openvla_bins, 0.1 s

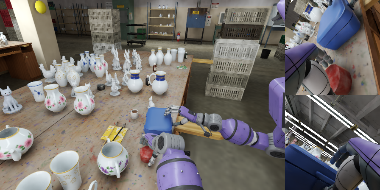R 147 130 850, -78 37 51, -53 -82 -22, 57, tips 15 11 125, 21 83 126, 4 83 125, -12 84 122. L 25 255 694, -34 79 51, 12 58 -81, 89, tips 15 5 124, 21 -99 125, 4 -99 125, -12 -100 122. Camera 576, 0 -88 -47

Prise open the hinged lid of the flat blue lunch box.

128 127 127 128 128 128 152 128 128 128 128 128 128 128 128 128 128 128 128 128 128 128 128 128 128 215 128 124 128 128 132 128 128 131 128 128 132 128
